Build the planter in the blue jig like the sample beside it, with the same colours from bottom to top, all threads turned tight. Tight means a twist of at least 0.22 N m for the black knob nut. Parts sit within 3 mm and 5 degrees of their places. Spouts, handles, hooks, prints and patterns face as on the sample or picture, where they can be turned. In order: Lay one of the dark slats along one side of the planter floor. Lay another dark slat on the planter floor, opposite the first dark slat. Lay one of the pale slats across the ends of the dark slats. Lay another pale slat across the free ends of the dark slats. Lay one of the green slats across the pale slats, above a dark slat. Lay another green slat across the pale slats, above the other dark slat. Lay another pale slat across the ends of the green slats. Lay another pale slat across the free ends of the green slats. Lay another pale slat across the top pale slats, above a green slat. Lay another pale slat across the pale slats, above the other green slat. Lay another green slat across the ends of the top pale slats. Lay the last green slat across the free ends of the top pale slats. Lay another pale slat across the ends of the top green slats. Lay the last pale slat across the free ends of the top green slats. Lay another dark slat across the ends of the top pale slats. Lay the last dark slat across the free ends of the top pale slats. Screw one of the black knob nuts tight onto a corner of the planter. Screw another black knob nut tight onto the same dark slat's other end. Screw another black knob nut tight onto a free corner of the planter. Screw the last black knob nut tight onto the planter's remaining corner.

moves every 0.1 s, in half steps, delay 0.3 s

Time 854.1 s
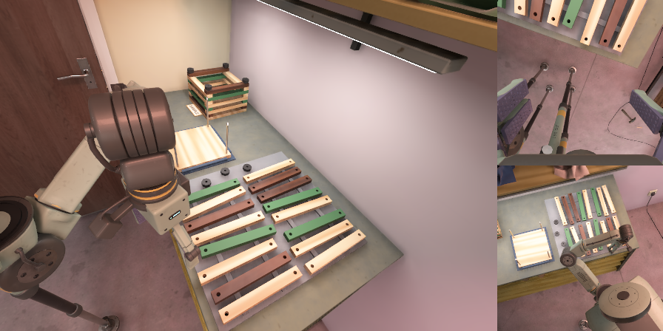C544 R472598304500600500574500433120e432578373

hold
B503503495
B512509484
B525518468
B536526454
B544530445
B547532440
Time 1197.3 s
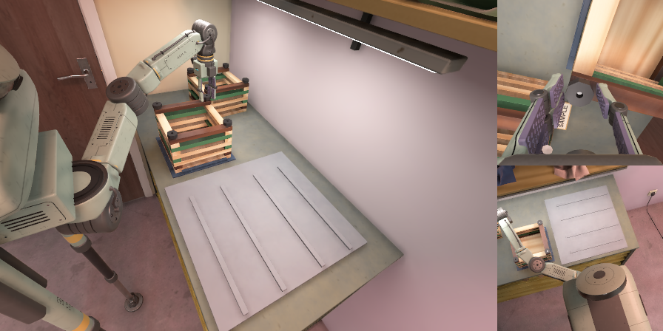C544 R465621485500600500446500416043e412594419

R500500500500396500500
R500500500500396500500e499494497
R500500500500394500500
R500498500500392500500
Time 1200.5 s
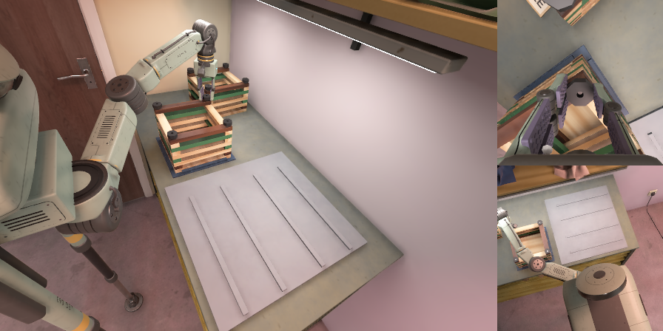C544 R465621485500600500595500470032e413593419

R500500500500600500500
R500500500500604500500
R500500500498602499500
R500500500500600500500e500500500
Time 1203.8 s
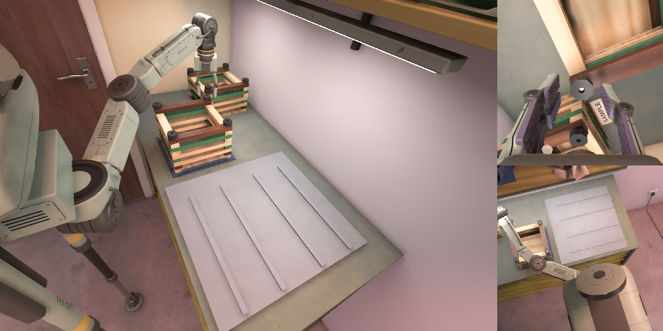C544 R467613481500600500401500489061e414591418

R552496407e491496499
R554496404e494480491
R553498403e499472487
R552498405e508480491
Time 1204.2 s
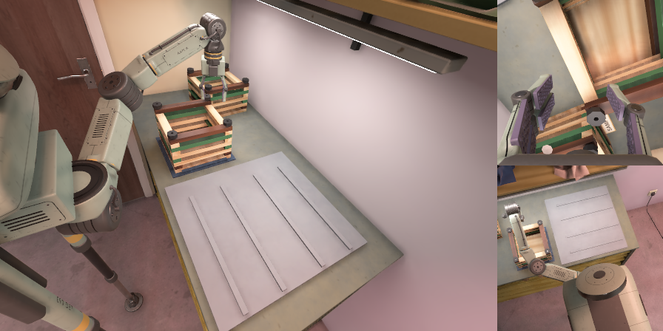C544 R477612463500600501401500489070e409590418

R552496405e517488497
R554496404e524490497
R551498406e529488496
R549498412e532488495
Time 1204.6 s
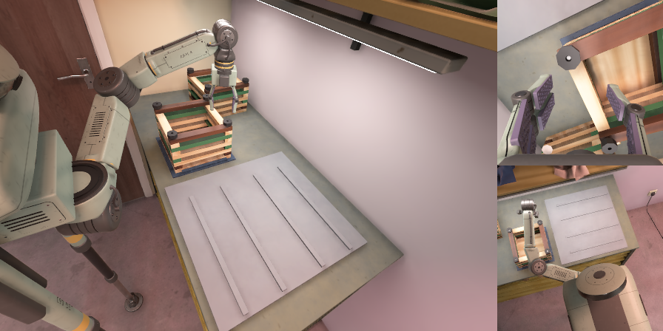C544 R488611442500600501401500489070e410586416

R543496425e531488494
R534498438e528490494
R522498460
R514498476
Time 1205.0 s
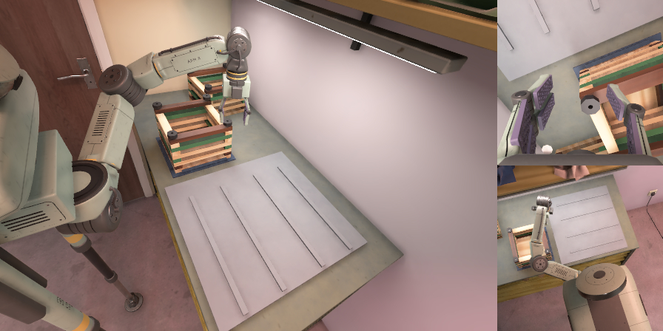C544 R499610423500600501401500489070e416583414

R506500487
hold
R499500502
hold
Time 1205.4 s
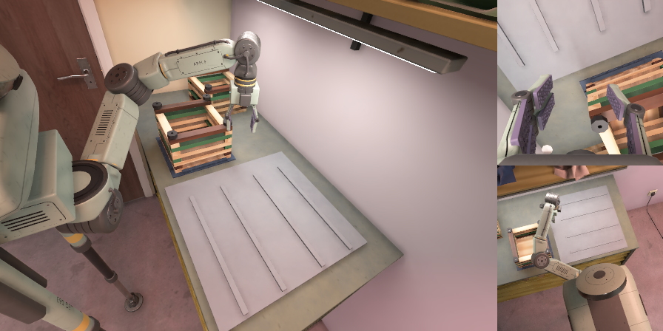C544 R503610415500600500401500489070e419582414

hold
hold
hold
hold
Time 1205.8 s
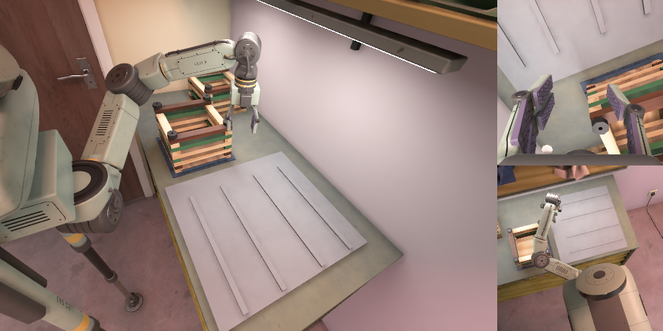C544 R503610415500600500401500489070e419582414

hold
hold
hold
hold
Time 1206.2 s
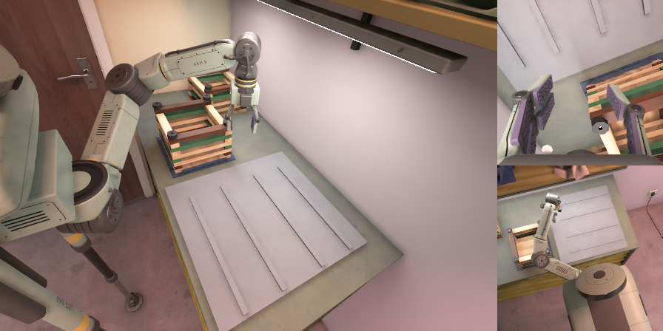C544 R503610415500600500401500489070e419582414

hold
hold
hold
hold
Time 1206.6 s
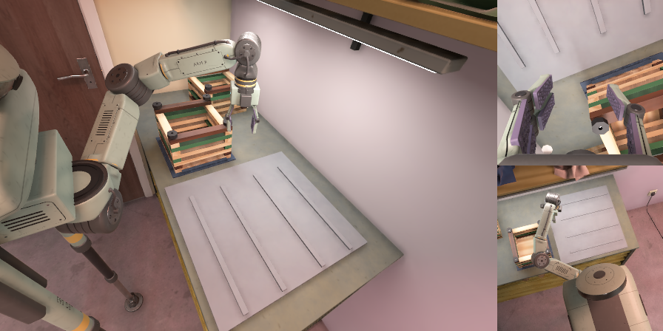C544 R503610415500600500401500489070e419582414

done
